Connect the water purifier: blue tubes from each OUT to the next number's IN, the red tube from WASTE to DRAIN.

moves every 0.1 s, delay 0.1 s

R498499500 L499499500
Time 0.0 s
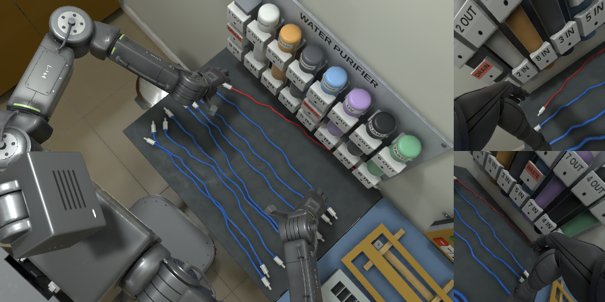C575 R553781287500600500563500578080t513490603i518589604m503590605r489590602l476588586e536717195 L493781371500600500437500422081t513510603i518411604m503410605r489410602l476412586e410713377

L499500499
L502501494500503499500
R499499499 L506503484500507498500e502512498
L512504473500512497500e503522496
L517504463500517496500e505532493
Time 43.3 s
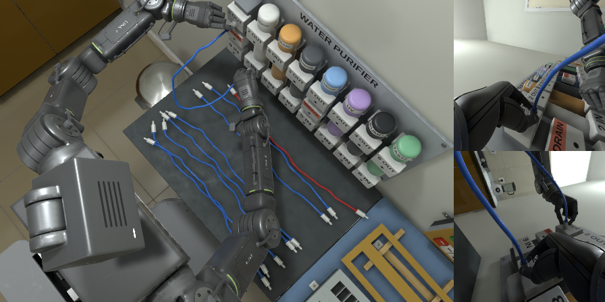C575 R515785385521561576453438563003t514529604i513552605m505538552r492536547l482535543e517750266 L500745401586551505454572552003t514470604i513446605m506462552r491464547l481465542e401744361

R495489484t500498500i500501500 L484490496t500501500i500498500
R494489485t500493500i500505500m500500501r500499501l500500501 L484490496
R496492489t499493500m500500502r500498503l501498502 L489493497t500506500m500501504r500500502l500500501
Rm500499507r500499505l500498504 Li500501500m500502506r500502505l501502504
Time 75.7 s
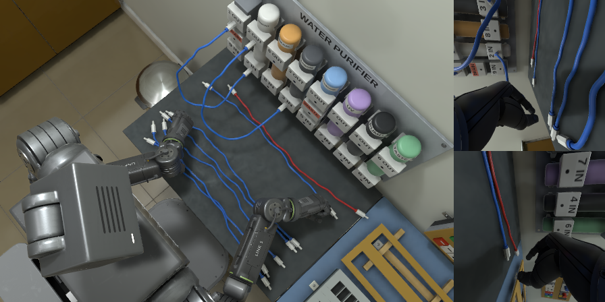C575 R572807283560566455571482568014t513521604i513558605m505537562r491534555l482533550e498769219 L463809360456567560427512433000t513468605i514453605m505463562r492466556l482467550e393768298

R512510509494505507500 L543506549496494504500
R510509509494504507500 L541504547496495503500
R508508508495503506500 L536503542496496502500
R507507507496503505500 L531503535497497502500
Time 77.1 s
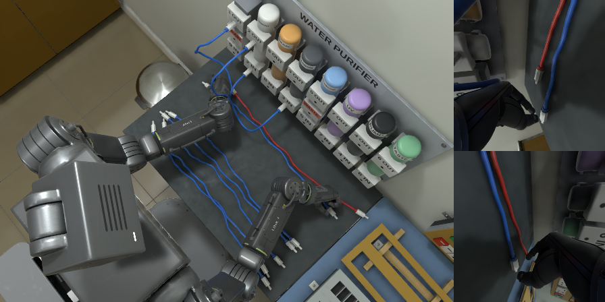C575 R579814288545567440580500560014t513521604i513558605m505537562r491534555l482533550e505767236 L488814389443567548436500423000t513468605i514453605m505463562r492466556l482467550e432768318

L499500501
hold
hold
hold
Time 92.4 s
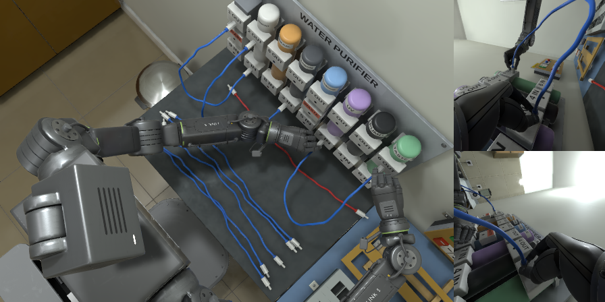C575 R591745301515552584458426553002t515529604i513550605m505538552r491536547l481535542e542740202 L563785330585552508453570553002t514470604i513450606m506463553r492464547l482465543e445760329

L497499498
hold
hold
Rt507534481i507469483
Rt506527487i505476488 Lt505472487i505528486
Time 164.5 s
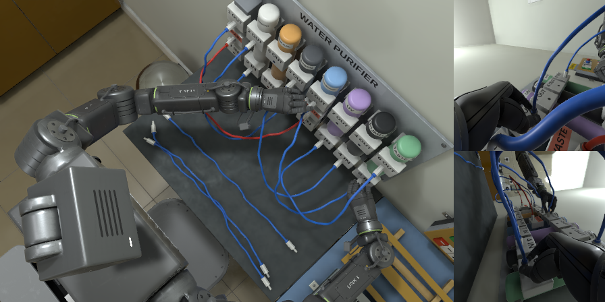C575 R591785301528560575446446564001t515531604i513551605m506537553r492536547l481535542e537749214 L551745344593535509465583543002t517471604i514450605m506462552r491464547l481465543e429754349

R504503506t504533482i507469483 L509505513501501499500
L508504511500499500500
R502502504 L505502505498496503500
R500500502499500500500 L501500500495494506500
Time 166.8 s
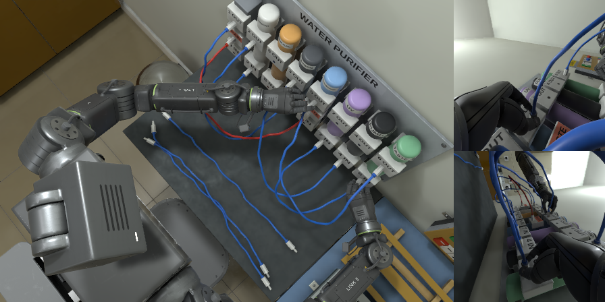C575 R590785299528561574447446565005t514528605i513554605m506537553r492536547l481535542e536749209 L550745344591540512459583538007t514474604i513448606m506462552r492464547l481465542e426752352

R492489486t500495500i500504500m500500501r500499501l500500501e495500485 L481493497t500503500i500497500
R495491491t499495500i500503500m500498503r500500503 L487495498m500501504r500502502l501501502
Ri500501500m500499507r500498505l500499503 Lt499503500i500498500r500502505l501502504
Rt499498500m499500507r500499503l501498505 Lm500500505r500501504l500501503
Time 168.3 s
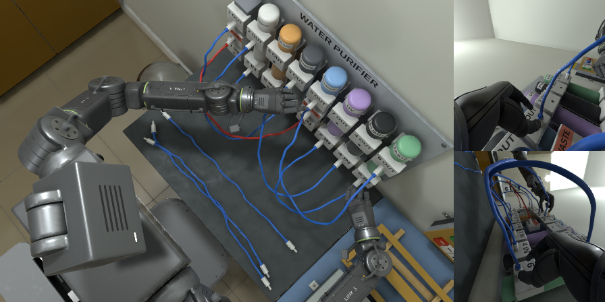C575 R588782295528561574447446565011t513522605i513556605m505536562r492534555l482533550e534749204 L545743343591540512459583538012t513478604i513444606m505463562r492466555l482467550e422752354

R499500498t500505500i500495500 L498499499t499496501i500506500
R499503495501501499500 L495497498
R498507490t500505500i500495500 L491495497t499496500i500506500
R497510486502501499500t500505500i501494500 L487493495501499499500t500494500i501505500
R497514481503502499500t500505500 L484491493t500497499i500502499
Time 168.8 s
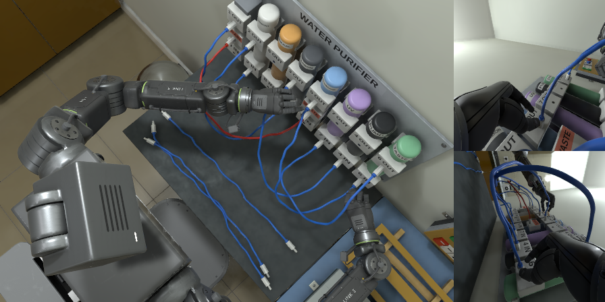C575 R588784293529560575447445565002t513528605i513550606m505536562r492534555l482533550e533750203 L543741342591539512459583538004t512473605i513450606m505463562r492466555l482467550e420751354

R497519476504502498500t500505499i501495499 L480489492502499499500t501494498i501506498m500500499r500500499l501500500
R497521474503502498500t500502500i500498500 L479488491t500498500i500501500m499500500r500499500
R498519476503502498500 L480489492501499499500t500498500i500502500m500501500
R498514482502502498500 L486491494501499499500t500495499i501505499m500500499r500500499l500500499
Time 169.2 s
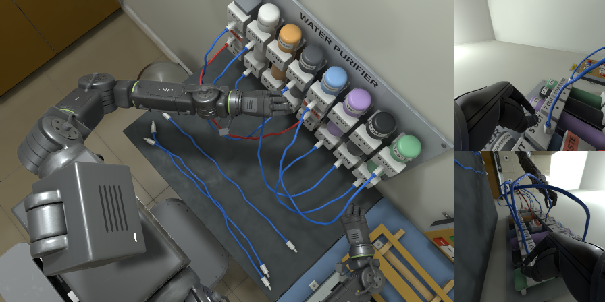C575 R588790285531557576447444564000t513532604i514547605m505536562r492534555l482533550e529752202 L537738339591539514459582539000t513469604i514454605m505463562r492466555l482467550e416751356

R498508490 L492495496t501489496i502511496m500500497r500500497l500500498
Lt500501500i500499500m500499500r500500501l500501501
Lt500502501i499496501m500500501l500500501
Lm500500502r500500502
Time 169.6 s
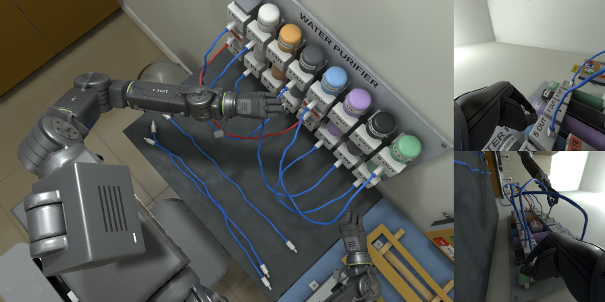C575 R587793282533555577447444564000t513532605i514547606m505536562r492534555l482533550e528753201 L535737338591538515459582540000t513467603i514456604m505463561r492466554l482467549e413750356

hold
R499501496500501500500 L495499497500499500500
R498505489501502501500 L488499490500497501500
R497510480502504501500 L480500481501494501500
R496515471503506502500 L472501473501491501500e481510486
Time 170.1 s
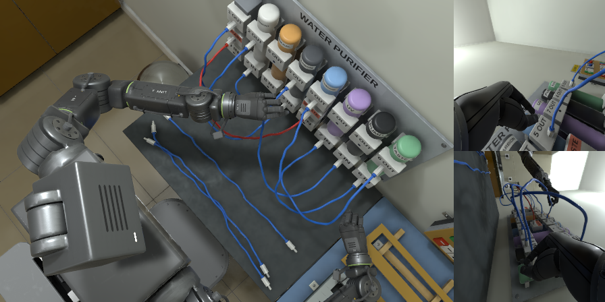C575 R588794280534555576448443564000t513532605i514547606m505536562r492534555l482533550e527753200 L533737337591538516459582539000t513468604i514453605m505463562r492466556l482467550e412751356

R492515467502510502500 L464504470501488502500e476515477
R486513467499514501500 L457510471502484503500e469520467
R480507472496518500500 L455516477502482503500e464522458
R476500479495520500500 L457520484501482503500
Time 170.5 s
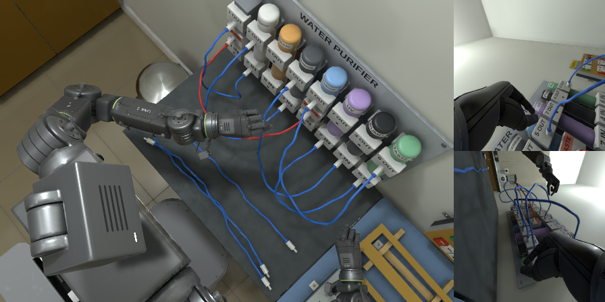C575 R585799268543555572458441570000t513532605i514547606m505536562r492534555l482533550e516755191 L520739327586541532450580533000t513468604i514453605m505463562r492466556l482467550e400758344

R474494486494521500500 L460522491501482503500
R473492491493521500500 L464524496501483504500
R473490493493521499500 L466525499501483504500
R473490494493521499500 L467525499501483504500
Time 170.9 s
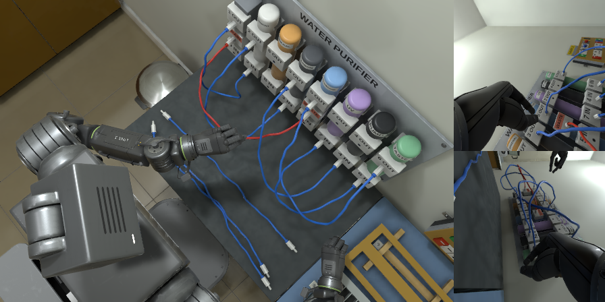C575 R576798262559560554478448582000t513532605i514547606m505536562r492534555l482533550e501753179 L506747324575543550441577522000t513468604i514453605m505463562r492466556l482467550e387762328

R473489495493520499500 L466525499501483504500e470498461
R474489495492520499500 L466525499501484504500
R475489495492520499500 L467525499501484504500
R475490496492521499500 L468526499501484504500
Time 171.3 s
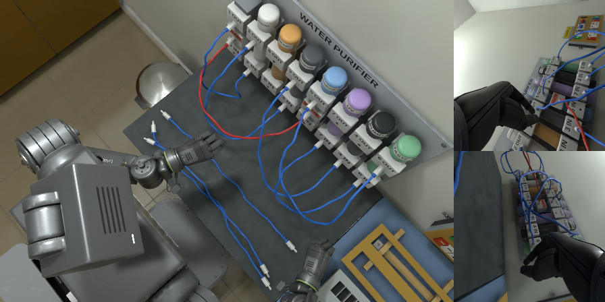C575 R568795260569563535497455589000t513532605i514547606m505536562r492534555l482533550e493750174 L495755324564546562435575512000t513468604i514453605m505463562r492466556l482467550e379761318

R475491496493521499500 L468527501500483504500
R475493497493521499500 L467528504500482505500
R477496498492520500500e479507508 L466530508499482507500
R478499500492520500500e479512514 L465533513499481509500
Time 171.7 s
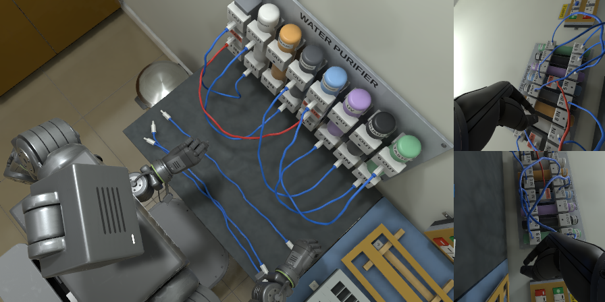C575 R560792258575565510520463591000t513532605i514547606m505536562r492534555l482533550e485749172 L483764325547548574430571498000t513468604i514453605m505463562r492466556l482467550e372758309

R480503502492519501500e478516520 L466536518498481510500
R483506504493517501500 L467537523497481511500
R486509507494515502500 L469538527495482512500
R489513508494513502500 L471538531494483514500
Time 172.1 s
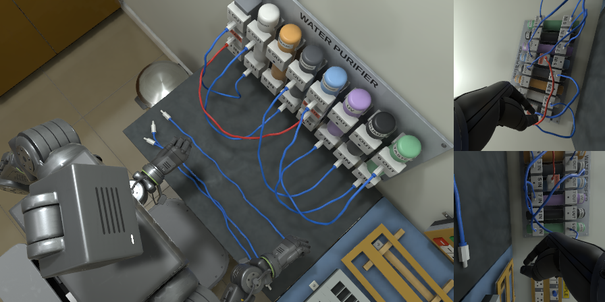C575 R552793257574565484543472586000t513532605i514547606m505536562r492534555l482533550e475756180 L468778332521554581424562478000t513468604i514453605m505463562r492466556l482467550e367755302

R491515509495512502500 L473539534494483514500
R492518510495511502500 L475538536494483515500
R493518511496510503500e492514528 L476538536493484515500e510507500
R494519511496509503500e502512523 L477537536492484515500e512509502
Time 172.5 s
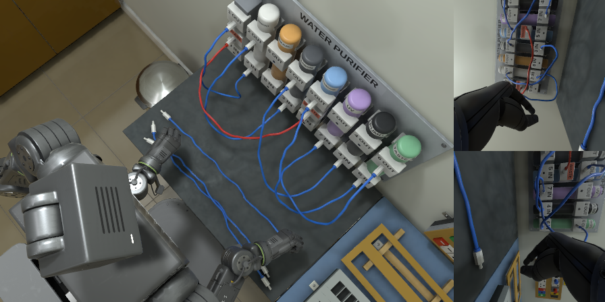C575 R548798260569566469556479580000t513532605i514547606m505536562r492534555l482533550e470761191 L458792344495561579422546459000t513468604i514453605m505463562r492466556l482467550e369756301

R495519509496509504500e510511519 L481535534492485515500e515510504
R496519508495509504500e514510518 L485533532491486515500
R497519506494509505500e517509517 L492528528490487515500e526515500
R499520504494508506500e519508515 L499524525489488515500e533517493
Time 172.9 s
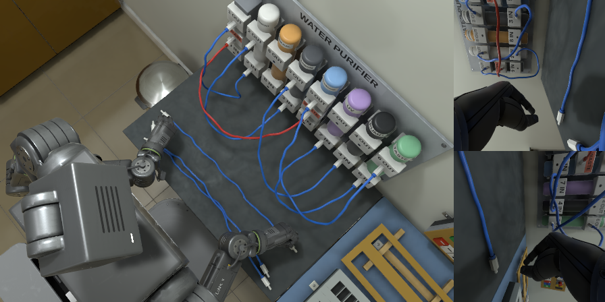C575 R546804263563566459565485575000t513532605i514547606m505536562r492534555l482533550e472764196 L451804355472565571423530443000t513468604i514453605m505463562r492466556l482467550e373759302

R500518502494507506500e517507514 L506519519489491513500e535517492
R501516501494506506500e511506514 L509515514489493511500
R501512501495505505500 L508510510491495509500
R500509500497503504500 L506506507494496506500
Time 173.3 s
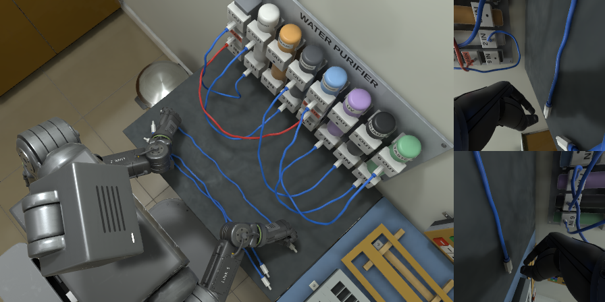C575 R546812264553567448573496569000t513532605i514547606m505536562r492534555l482533550e479767203 L452812362451567556428507430000t513468604i514453605m505463562r492466556l482467550e387766301

R500505500498502502500 L503504504496498504500
R500502499499501501500
R500500499 L500500500
hold
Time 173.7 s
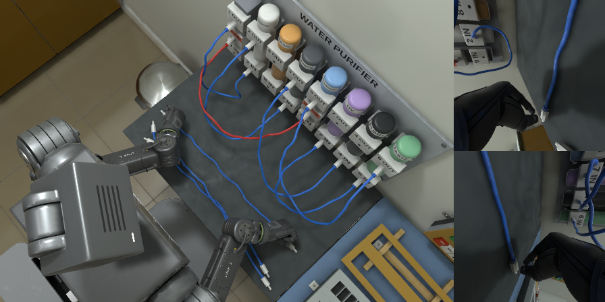C575 R546814264550567445574500567000t513532605i514547606m505536562r492534555l482533550e479768204 L453814364447567552430500429000t513468604i514453605m505463562r492466556l482467550e390767301

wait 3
R501500500 L501500500
hold
hold
R500500500
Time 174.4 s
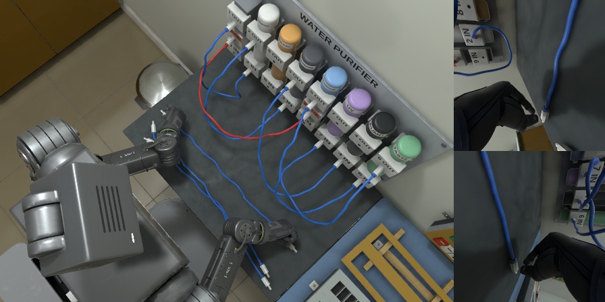C575 R547814264550567445574500567000t513532605i514547606m505536562r492534555l482533550e479768204 L453814364447567552430500429000t513468604i514453605m505463562r492466556l482467550e390767302

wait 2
R499501500t500495500i499505500 L499501500t500506500i499494500
Rt500490500i499511500 L500502499t500511500i499489500
R499503500t500490500i499511500 L500504499
R500505499 L500505499
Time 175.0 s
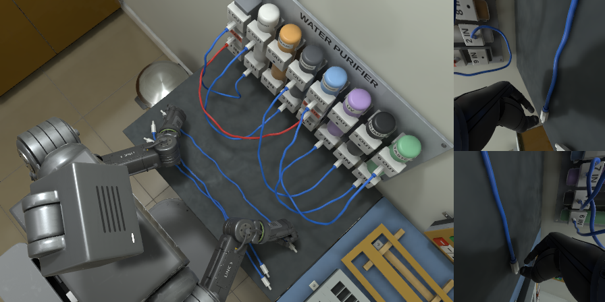C575 R546814264550567445574500567006t513526605i513553606m505536562r492534555l482533550e479768205 L453814364447567552430500429008t513475604i513447605m505463562r492466556l482467550e390767301

R500507499 L500507499
R499508500 L500508499
R499509500t500499500 L500509499i500499500
R499510500 L499509499
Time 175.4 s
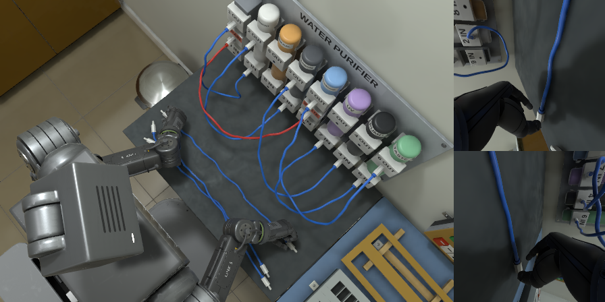C575 R546816264550567445574500567013t513521605i513558606m505536562r492534555l482533550e479768205 L453816364447567552430500429014t513479604i513443605m505463562r492466556l482467550e391767301

R499508500 L499508499501500500500
R499507500 L500506499
L500504499
hold
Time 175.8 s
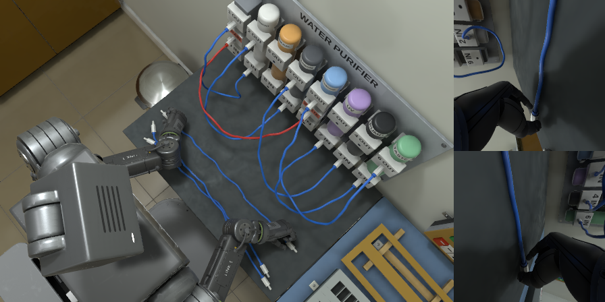C575 R546820264550567445574500567014t513521605i513558606m505536562r492534555l482533550e479768206 L453820364447567552430500429014t513479604i513442605m505463562r492466556l482467550e392768301

hold
hold
Rt500506500i500494500 Lt500495500i500504500
hold
Ri500493500 Li500505500
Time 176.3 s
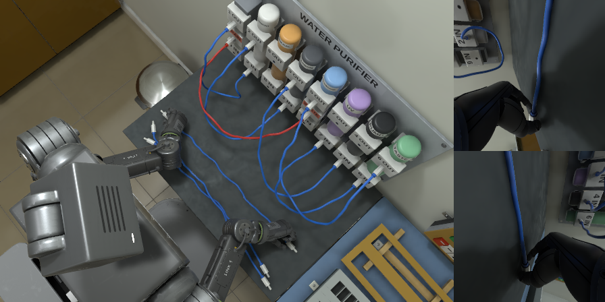C575 R546820264550567445574500567008t513524605i513554606m505536562r492534555l482533550e479768206 L453820363447567552430500429010t513476604i513444605m505463562r492466556l482467550e392768301

Rt500505500i501493500 Lt500496500i500505500
Rt500505500i501493500 Li500505500
Rt500503499i501495499 Lt500496500i501505500
Rt501507497i501491496m500500499r500500499l500500499 Lt500499499i500502499
